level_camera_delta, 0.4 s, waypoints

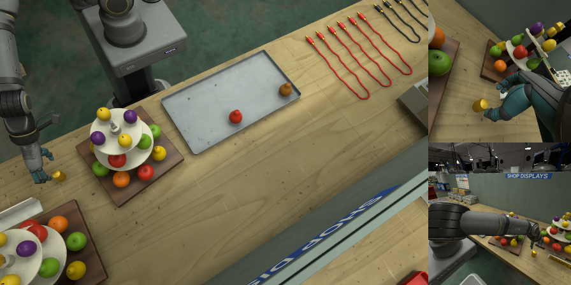R -431 815 245, 0 100 1, 7 1 -100, 47, tips 13 10 104, 17 69 105, 3 70 105. Base. Camera 909, 6 92 38, 100 -6 0

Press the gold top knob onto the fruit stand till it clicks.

R498517498499502501501i501500500m500501500 B500501500
